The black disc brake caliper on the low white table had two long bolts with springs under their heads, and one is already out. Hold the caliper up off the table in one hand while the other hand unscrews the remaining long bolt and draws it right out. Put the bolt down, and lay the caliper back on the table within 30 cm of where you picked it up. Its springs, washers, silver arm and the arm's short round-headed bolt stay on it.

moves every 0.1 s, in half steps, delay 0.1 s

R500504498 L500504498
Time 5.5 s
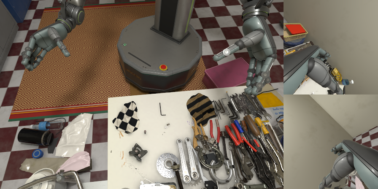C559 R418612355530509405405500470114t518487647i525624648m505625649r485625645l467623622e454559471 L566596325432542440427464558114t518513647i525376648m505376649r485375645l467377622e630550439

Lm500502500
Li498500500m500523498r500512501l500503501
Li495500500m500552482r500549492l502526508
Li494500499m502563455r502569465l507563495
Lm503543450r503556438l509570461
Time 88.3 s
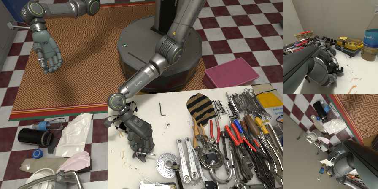C559 R398643370535500406500600500018t518538648i525574649m505573649r485575645l467577630e425644487 L498700299500587450407519532025t518470648i528427650m507427648r488452575l475453568e531642393

Lt504468489i497519493m499514493l501499497
Lt504464487i496521492m500516493r500500497l500500497
Lt505460485i496522491m500517492r500499497l500500497
Lr500499497
Lr500499497l500499498
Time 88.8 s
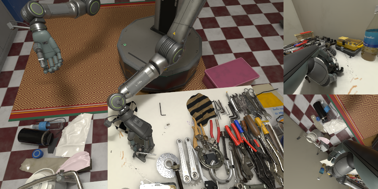C559 R397643370535500406500600500018t518538648i525574649m505573649r485575645l467577630e425644487 L498700299500587450407519532025t518470648i529428650m508427648r489452571l475452564e531642393

L500502498l500499498
L500494498r499499498
L498484498500502500500
L496466499500508500500t503467489i495518493m499514494r499498499l500499499
L494452499500514500500t503472491i496516494m499512495r500498499
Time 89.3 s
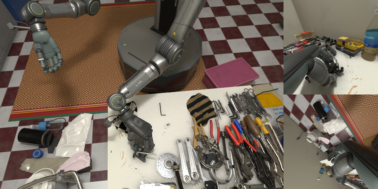C559 R398643370535500406500600500018t518538648i525574649m505573649r485575645l467577630e425644487 L498700299500587450407519532025t518470648i530428649m508427648r488451567l474451561e531642393

L494440501500522500500i496516494
L492434501500526500500t504468489i496518493m499513494r500499499
L490432503500530500500t504464487i495520492m499515493
L487428504498534500500t505460485i495522491m499517492
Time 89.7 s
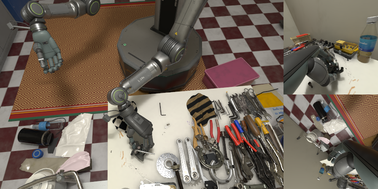C559 R398643370535500406500600500018t518538648i525574649m505573649r485575645l467577630e425644487 L496690299495587451412519543025t518470648i529428649m507427648r488449566l474450560e536645398

L483428506498538500500
L477426507498542502500
L470430510498544502500t504460484
L466434514500546502500
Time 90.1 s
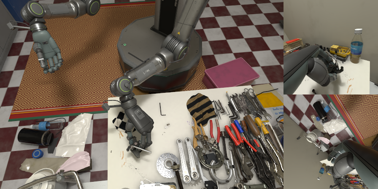C559 R398643370535500406500600500018t518538648i525574649m505573649r485575645l467577630e425644487 L492678300485587453422519560025t519470648i527427649m507428648r488449566l474450560e540648403

L460440515498548500500
L453446516498548500500
L447454519498550502500
L443458521500550502500t502460485
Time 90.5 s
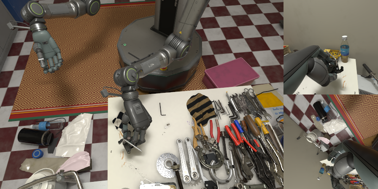C559 R398643370535500406500600500018t518538648i525574649m505573649r485575645l467577630e425644487 L487670302475587458437519576025t519470648i527427650m507428648r488449566l474450560e542649406

L438462524500550502500
L436466524500550502500
L434468526500550502500
L434468526500550502500
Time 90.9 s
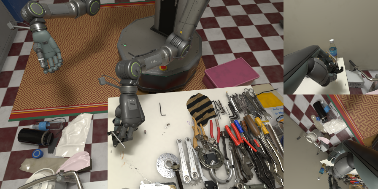C559 R398643370535500406500600500018t518538648i525574649m505573649r485575645l467577630e425644487 L476663306464587466460519590025t518470648i527427649m507428648r488449566l474450560e542650407

L432468525500550502500
L432468523500552502500
L430468523500552502500
L430468523500552502500
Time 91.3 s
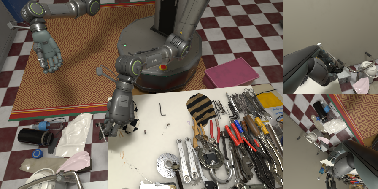C559 R398643370535500406500600500018t518538648i525574649m505573649r485575645l467577630e425644487 L464658311456587478489519598025t518470648i527427649m507428648r488449566l474450560e542649405

L430468525500550502500
L430468525500550502500
L430468523502550502500t502460484m500515492
R503502496 L430468523502552502500
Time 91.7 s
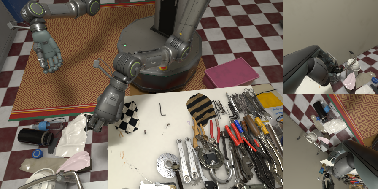C559 R398643370535500406500600500018t518538648i525574649m505573649r485575645l467577630e425644487 L452653316451587490515520597025t518470648i527427649m507428648r488449566l474450560e540647399

R506504483 L430468523502552500500
R511506465500498500500 L430468523500550500500
R515508451 L428468523500550500500
R517510446500496500500 L428468523502550502500
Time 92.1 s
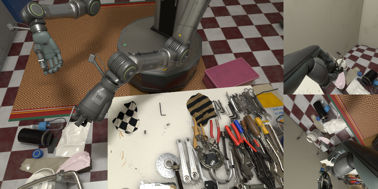C559 R398643368535500406500600500018t518538648i525574649m505573649r485575645l467577630e425643485 L443648319451587502538519590025t517470648i527427649m508427648r488449566l474450560e538644392

R518510444 L428468525502550502500
R518510444 L430468525502548502500
R518510444500498500500 L434472526502542502500
R518510444500498500500 L438476528502534500500
